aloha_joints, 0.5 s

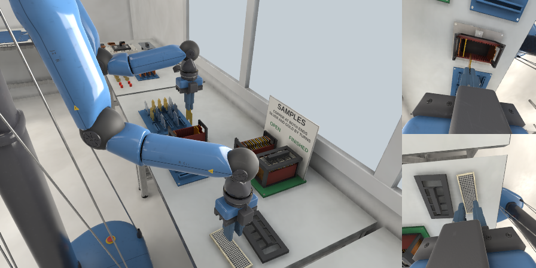R joints 36 6 82 0 -88 47, 397 -447 881, 0 0 -100, -99 -12 0, 20. L joints -16 13 90 0 -103 -72, 496 95 971, -1 0 -100, -100 -3 1, 2. Torso joints 845. Base. Camera 122 -825 1478, 36 76 -54, 91 -41 2
[-0.284, 0.221, 1.562, -0.002, -1.790, -1.259, 0.02, 0.632, 0.105, 1.434, 0.000, -1.537, 0.824, 0.22, 0.845, 0.000, 0.000, 0.000]

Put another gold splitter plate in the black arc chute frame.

[-0.349, 0.256, 1.455, 0.001, -1.712, -1.193, 0.00, 0.632, 0.104, 1.434, 0.001, -1.537, 0.823, 0.22, 0.845, 0.000, 0.000, 0.000]
